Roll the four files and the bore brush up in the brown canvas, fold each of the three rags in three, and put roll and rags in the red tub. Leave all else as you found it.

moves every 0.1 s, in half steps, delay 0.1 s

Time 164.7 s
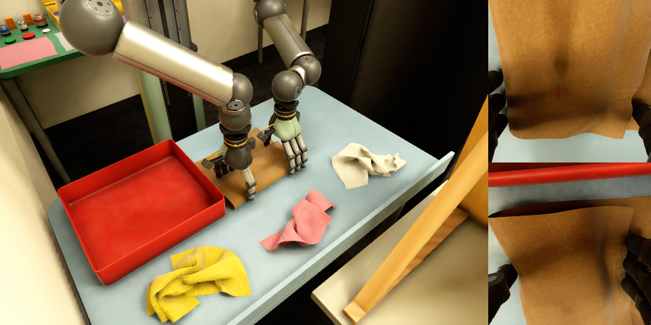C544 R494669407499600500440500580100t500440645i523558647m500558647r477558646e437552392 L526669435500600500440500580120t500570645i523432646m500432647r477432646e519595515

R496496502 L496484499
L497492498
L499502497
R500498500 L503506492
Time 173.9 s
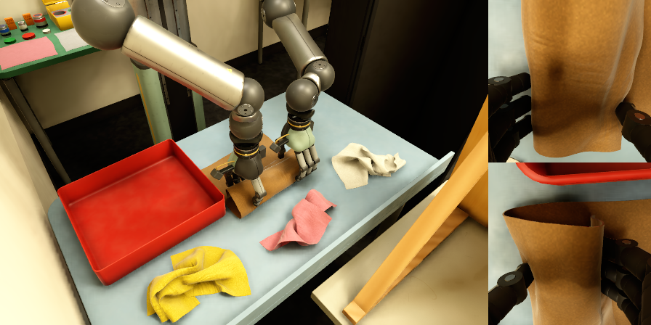C544 R501668397500600499439501579056t500459645i523530646m500533647r477536646e441551394 L534667422501600499439501580077t500553645i523458646m500459647r477461647e525590503

R491496511479502484500t500511499 L494498513479500484500e537508563
R488496514476502482500m500493499r500491499 L493494514474500481500t500491500
R489494517474502481500t500511499i500495500m500493499r500492499 L493492514473502480500t500492500i500504500r500504500
R489494517476500482500t500510499i500495500m500493500r500492500 L491490513474502481500t500493500i500504500m500504500r500504500
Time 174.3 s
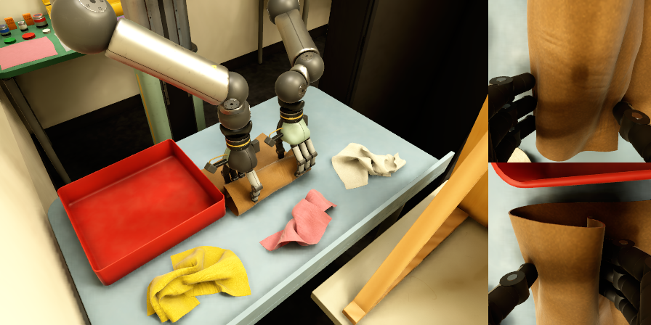C544 R500667399509599487440516579051t500461645i523527646m500530646r477533646e434551391 L533666423509599488440515579072t500551645i523460646m500461647r477463647e531592515

R491494513478500483500t500508499i500494500m500494500r500493500 L492490512475502483500t500494500i500504500m500504500r500504500
R492494512483500486500t500507499i500494500m500494500r500493500 L492492509482500488500t500493500i500505500m500505500r500505499
R494496508488500492500i500495500m500495500 L496494507488500492500t500492499i500505499m500505499r500505499
R495498504493500496500t500501500 L498496503493500496500t500498500i500502500m500502500r500501500
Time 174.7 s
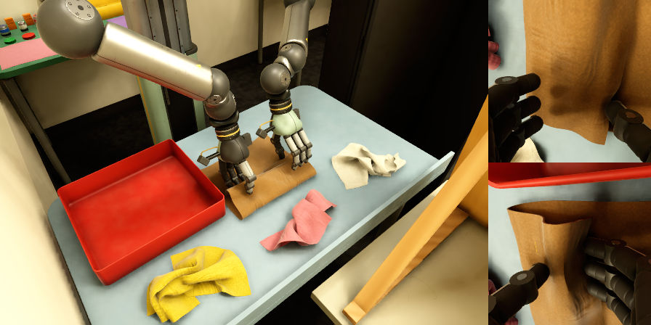C544 R498665401523593470444538574030t500473643i523520646m500521646r477523646e429552389 L532664425523593470444537574059t500542645i523465646m500466647r477468647e543588525

Rt500499501m500498500r500498500 L499498502t500497500i500502500m500502500
Lt500495501
R499498502t500498501 L499498502t500495500m500501500
Ri500500501r500499501 Lt500495500
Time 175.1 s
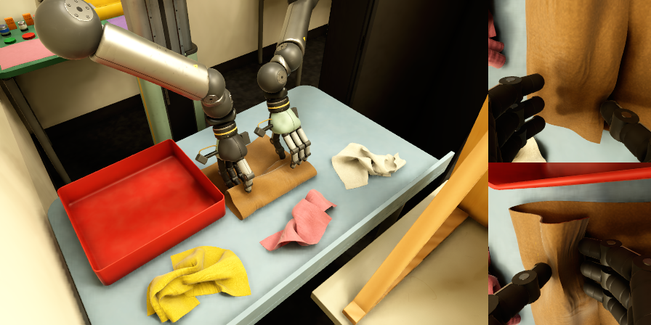C544 R498665401524591467445541573026t500474644i523517646m500518646r477520646e428552390 L532663425525591468445541573052t500538645i523469646m500469646r477469647e545587526

Rt500498501 Li500502500m500502500r500503500
Rm500500501 Lt500499500i500500501m500500501r500499500
Lt500499500m500499500r500499500
Rt500503500i500507500m500506500r500504500 Lt500499500i500499500m500499500
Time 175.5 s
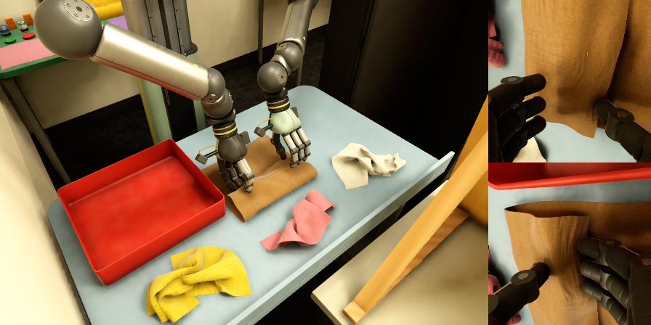C544 R498665402524591467445541573028t500472645i523517646m500518646r477519647e428552389 L532663426525591468445541573047t500534645i523470646m500470647r477470647e545587526

Rt500499500i500510500m500509500r500509500
Ri500510500m500509500r500511500
Rr500506500
Rr500502500
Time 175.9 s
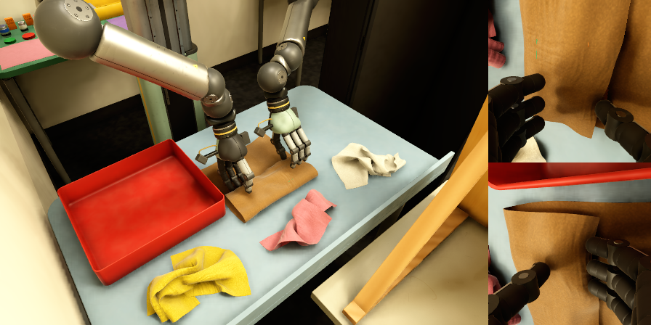C544 R498665401524591467445541573036t500472645i523525647m500525647r477526647e428552389 L532663426525591468445541573047t500533645i523469646m500469647r477469647e545587526

hold
R499496502 L499496502
R499490502502500501500 L499490502502500501500
R499482502503500502500 L498484503503500502500t500501500i500499500m500499500r500499500
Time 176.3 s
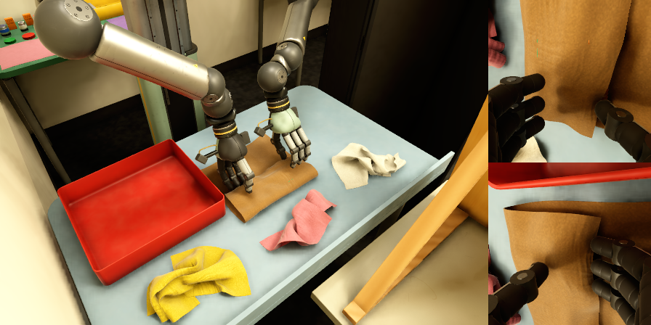C544 R498665402524591467445541573039t500471645i523528647m500528647r477529647e428552389 L532663425524591468445541573047t500533645i523469646m500469647r477469647e545587526

R498474503505500503500 L495476504505500503500
R497472505505500503500 L495476504505500503500i500498500m500498500r500498500
R495478504506500506500 L495482504507500504500t500501500
R493484507507500507500t500502500i500499500m500499500r500499500 L494486508507500504500t500498500i500501500m500501500r500501500
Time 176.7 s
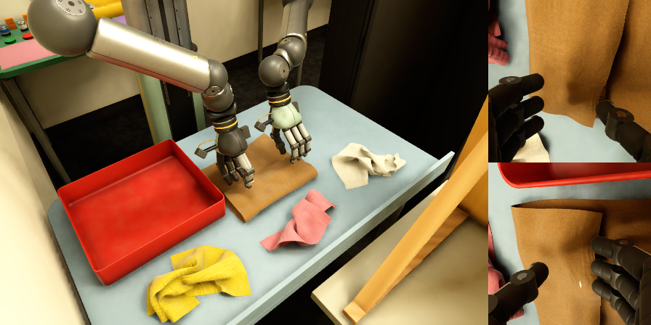C544 R497660402522593471444537574039t500471645i523528647m500528647r477529647e427550388 L531659426522593471444536574049t500534645i523468646m500468647r477468647e541589527

R491490511508500506500t500505499i500497499m500497499r500497499 L490494512508500506500t500494499i500503500m500504500r500503500
R487494520510500507500t500501500i500499500m500499500r500499500 L484498521510500507500t500497500m500503500
R480496527511500509500t500503500i500498500m500498500r500498500 L477500531509500508500i500501500m500501500r500501500
R474498536511502509500t500500501i500500501m500500501r500499500 L470500538511500509500t500495500i500503500m500503500r500503500
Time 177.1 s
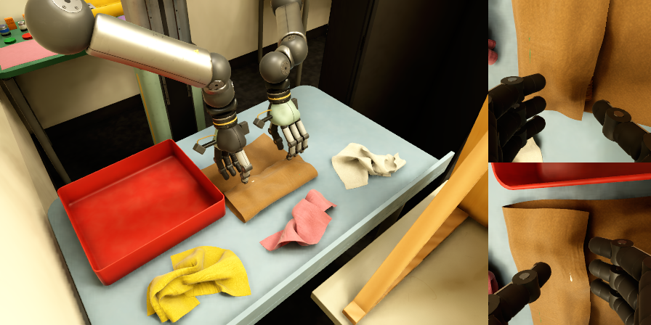C544 R495658405517596477442528576035t500473645i523527646m500526646r477527646e427549387 L528658429517596477442529577043t500531645i523470646m500470647r477470647e533593528

R472498539512502508500t500501500 L470500542513500509500t500498500
R472498539513500509500t500505499i500497500m500497500r500497500 L467500543513500509500t500496500i500505500m500505500r500505500
R472498539513500509500t500501500m500497500 L467500543513500509500t500499500i500501500m500501500r500501500
R473498537513500509500t500502500i500498500r500499500 L469502539512500508500t500495500i500502500m500502500r500502500
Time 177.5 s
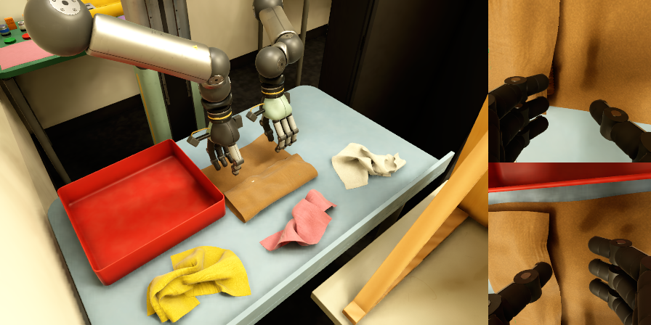C544 R489658413511598486441517579032t500475645i523525647m500525647r477525646e426550388 L522658439510598486441517579037t500528645i523473646m500474647r477473647e519597531

R476498532511500509500t500505499i500497499m500497499r500498500 L473502537512500508500t500498500i500502500m500503500r500502500
R480500527509500508500t500500501i500499500m500499500r500500501 L478504533510500507500t500499500i500501500m500501500r500501500
R482506527508500506500t500499500i500499500r500498500 L480510527508500506500t500496499i500503500m500503500r500503500
R485514523508500506500r500499500 L482516524508500506500t500499500i500501500m500501500r500501500
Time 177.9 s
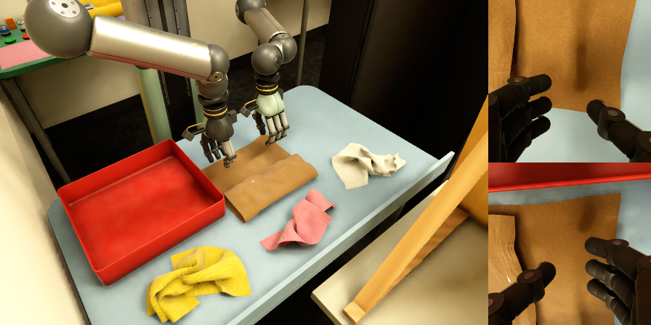C544 R484658420505600494440508580027t500477645i523523646m500523647r477524647e426551388 L516659446504600493440508580032t500525645i523475646m500475647r477475647e505599533

R486520522507500507500t500499500 L483520522508500506500
R488522518506500506500 L485520519507500504500t500496499i500502499m500503499r500502499
R491518513505500503500 L490516515505500503500t500500501i500501500m500501500r500501500
R493510510 L495510511t500499500m500501500
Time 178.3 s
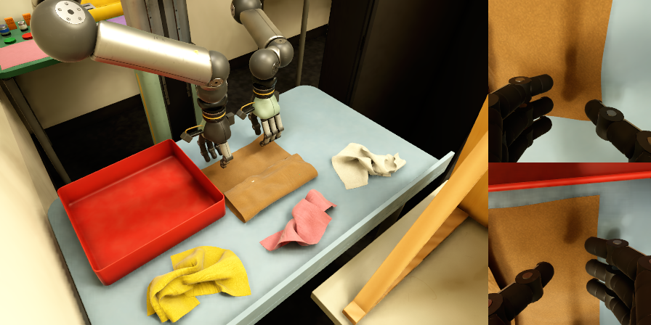C544 R481662424501600498440502580029t500476645i523523647m500523647r477523647e426554390 L513662450501600498440502580029t500524644i523476646m500477646r477476646e501599534

L497504505t500496499i500502500m500502500r500503500
Lt500501500i500501500m500500501r500501500
Lm500499500
Lm500499500
hold
R500500500
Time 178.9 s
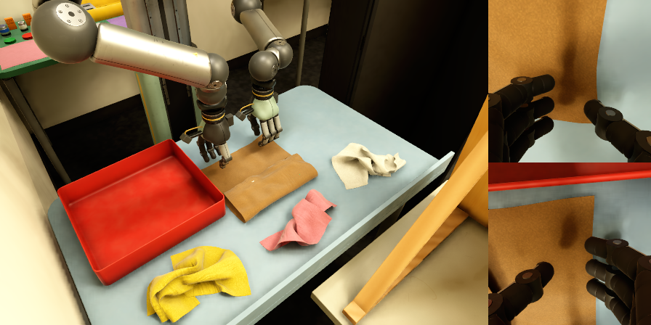C544 R480663425500600500440500580029t500476645i523523647m500523647r477523647e426555390 L512664451500600500440500580027t500523644i523477646m500478647r477478646e501599534

R500506500 L498504503
R499512502 L498512506
R499516502 L498516506
R500518500 L498518503
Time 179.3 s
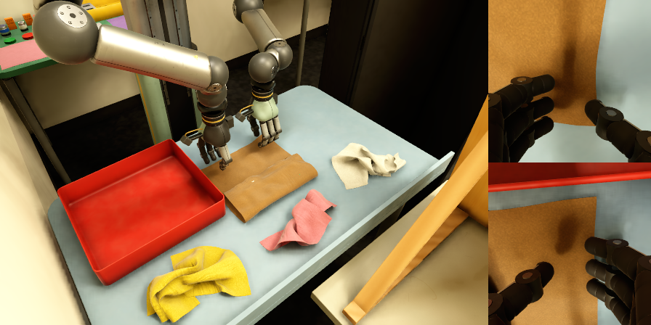C544 R480665425500600500440500580029t500476645i523523647m500523647r477523647e426555391 L512666452500600500440500580028t500524645i523477646m500478647r477478646e503599535

R500516500 L498516503
R499512502 L499510502
R499508502 L499508502e516500491
R499506502e509498501 L499508502e514500490
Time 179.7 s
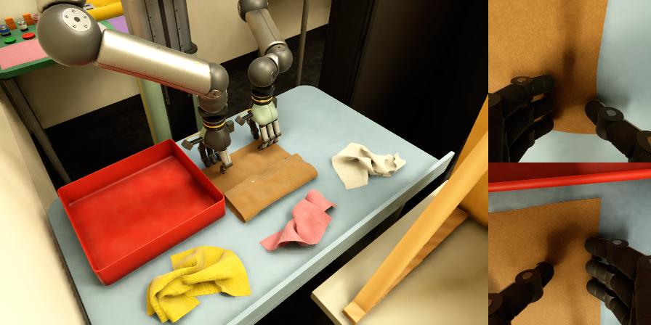C544 R480668424500600500440500580029t500476645i523523647m500523647r477523647e426557392 L512669452500600500440500580028t500524645i523477646m500478647r477478646e507599535

R501504503e509498501 L501506503e508498496
R502502501 L499502502
hold
R499502502
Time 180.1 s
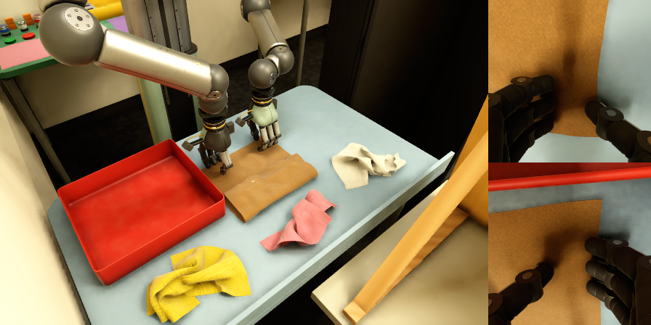C544 R481670424500600500440500580029t500476645i523523647m500523647r477523646e427557392 L512670452500600500440500580028t500524644i523477646m500478647r477478646e509599535

Lt500501501
hold
Rt500501500i500498500m500498500r500499500 Lt500500501m500502500r500501500
Rt500505500i500495500m500495500r500495500 L500502500t500496500i500504500m500505500r500504500
R500502500 Lt500495500
Ri500495500m500495500r500496500 Lm500505500r500504500
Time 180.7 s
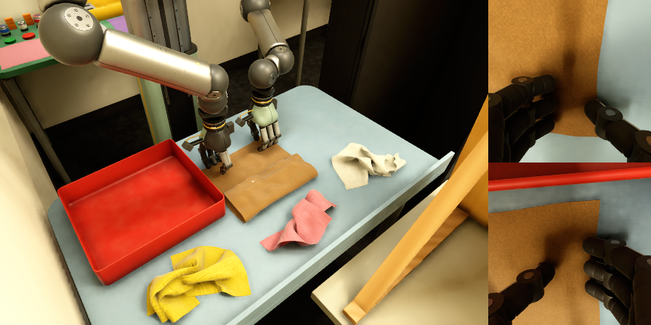C544 R480670425500600500440500580024t500478645i523520646m500520646r477520646e427557392 L512670452500600500440500580024t500522645i523479646m500480647r477480646e509599535

Rt500505500i500495500m500496500r500496500 Lt500496500i500504500m500505500r500504500
Rm500496500r500496500 Lt500496500i500504500m500505500r500504500
Rt500505500i500496500m500496500r500496500 Lt500496500m500505500r500504500
Rt500505500i500496500m500496500r500496500 Lt500496500i500504500m500505500r500505500
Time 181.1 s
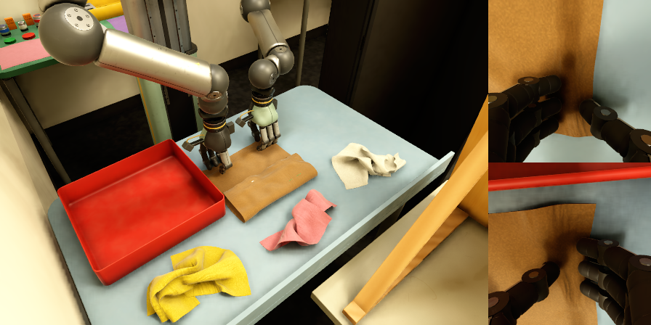C544 R481670424500600500440500580016t500482645i523515646m500516646r477516646e427557392 L512670452500600500440500580015t500518644i523484646m500485647r477484646e509599534

Rt500505500i500495500m500495500r500496500 Lt500496500i500504500m500505500r500505500
Rt500506500i500495500r500496500 Lt500496501m500505500r500505500
Rt500501499i500495500m500499499r500496500 Lt500496501i500504501m500506500r500505500
Ri500495500m500499499r500496500 Lt500496501i500504501m500506500r500505500
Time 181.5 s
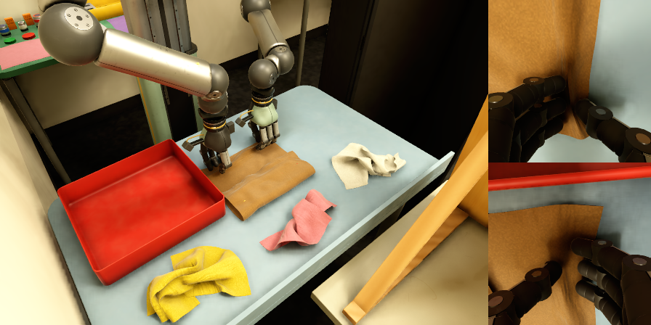C544 R481669424500600500440500580014t500484646i523511647m500515647r477512646e427557392 L512670452500600500440500580007t500514645i523487646m500489647r477488647e509599534

Ri500495500r500496500 Lt500495500i500505500m500506500r500505500
Ri500495500r500495500 Lt500495500i500506500m500507500r500505500
Ri500495500 Lt500499500i500506500m500505499r500505500
Ri500495500r500495500 Lt500499499i500506499m500502498r500506499
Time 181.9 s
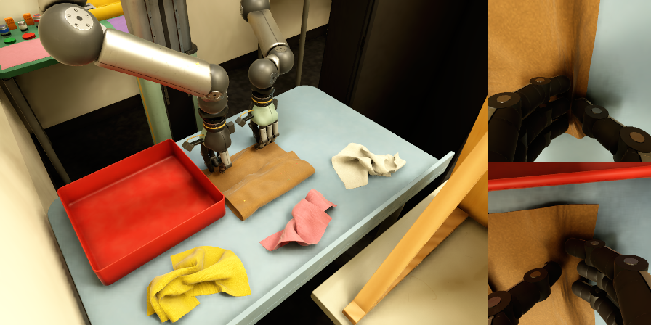C544 R481670424500600500440500580013t500483645i523505647m500515646r477507647e427557392 L512670451500600499440501580000t500511646i523492647m500493648r477494647e509599534

Rr500495500 Li500507499m500502498r500505500
Rr500495500 Lt500490496i500505497m500508497r500503498
Rr500499499 Lt500483493i500508496m500512496r500505497
Rt500509497i500496498m500496499r500496498 Lt500477488i500511494m500516494r500508495
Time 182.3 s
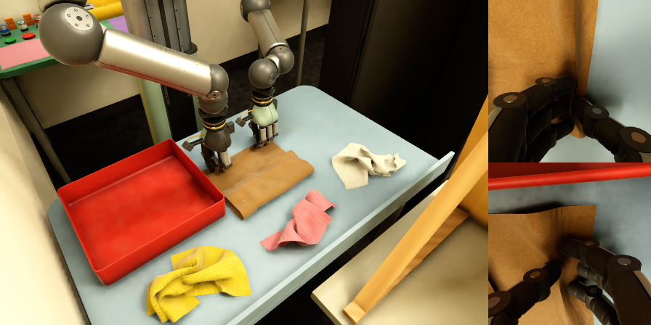C544 R481669424500600500440500580013t500483645i523501647m500514646r477504647e427557392 L512670452500600499440500580000t500511645i523496647m500493647r477499646e509599534

Rt500516493i500492496m500492497r500493496 Li500510495
Rt500520490i500490494m500489496r500491495 Lr500504498
Rt500516492i500492496r500492496
R500500500t500510495m500494498 L502502501
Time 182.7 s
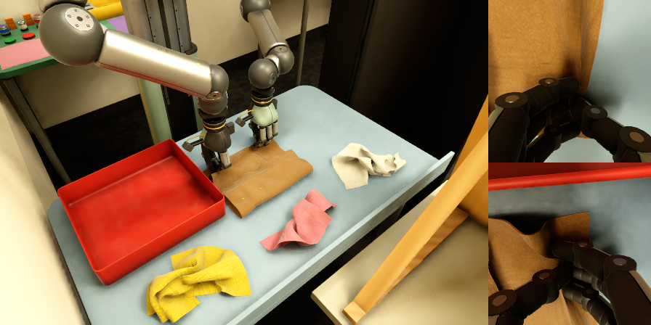C544 R481670424500600500440500580000t500495640i523493642m500509644r477499644e427557392 L512670451500600499440501580000t500510645i523500645m500493648r477505642e509599534

R501500498t500507497
R502498497m500493498 L503504499
R503498495r500496499 L504504498
R503500495t500506498r500496499 L504502498
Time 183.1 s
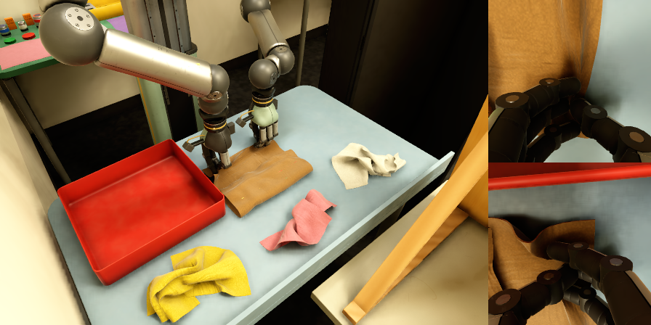C544 R481670424500600500440500580000t500499638i523490641m500510645r477496643e427557392 L512670451500600499440501580000t500510645i523500644m500493648r477505642e509599534

Rm500492497 L503502499
R499500497t500507497m500491497r500495498 L503504499
hold
Rm500490496
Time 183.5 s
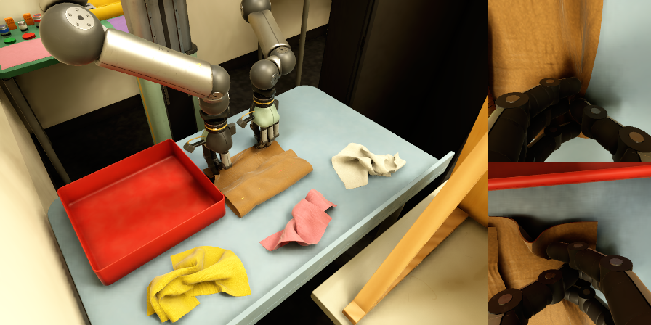C544 R482670423500600500440500580000t500499639i523490641m500510646r477496644e428557392 L513670450500600499440501580000t500510645i523501644m500493648r477505642e509599533

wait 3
R500500500
hold
Rt500507496
hold
hold
R498498503 L499500504
R497492505 L498494506
R494486506 L496488509
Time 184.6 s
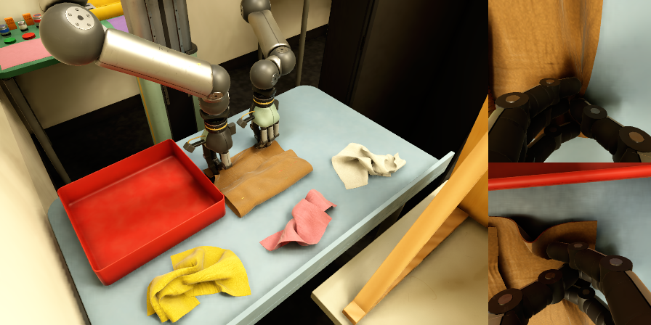C544 R482670423500600500440500580000t500499639i523490641m500510646r477496644e428557392 L513670450500600499440501580000t500509645i523501644m500492648r477505642e509599533

R493482507r500495498 L493482510
R493480510 L493480510
R493482510 L493482510
R494486508 L496486509
